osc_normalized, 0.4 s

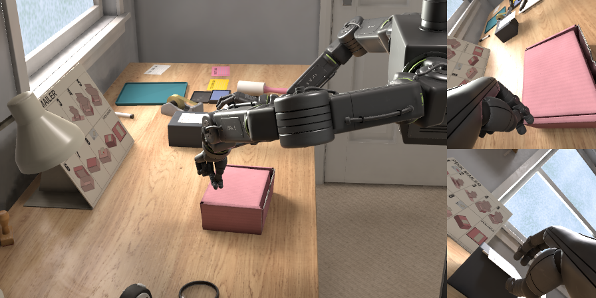R 585 -423 843, 78 -2 -62, 62 -1 78, 26, tips 12 20 104, 20 58 106, 5 58 105, -8 34 56, -18 33 50. L 521 107 881, -5 9 -99, -47 87 10, 0, tips 13 -53 97, 19 -37 103, 4 -30 99, -9 -36 47, -19 -35 42. Base. Camera 306 1399 1590, 14 -89 -43, -99 -14 -2

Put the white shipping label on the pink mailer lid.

[0.150, 0.003, -0.046, -0.004, -0.071, -0.006, 0.36, 0.000, 0.000, 0.000, 0.000, 0.000, 0.000, 0.000, 0.000, 0.000, 0.000, 0.000, 0.000, 0.000, 0.000, 0.000, 0.000, 0.000, 0.000, 0.000, 0.000, 0.000, 1.00, -0.007, 0.025, 0.020, 0.007, -0.010, 0.009, 0.002, -0.008, 0.010, 0.001, 0.001, 0.007, 0.000, 0.000, 0.000, 0.000, 0.000, 0.000]
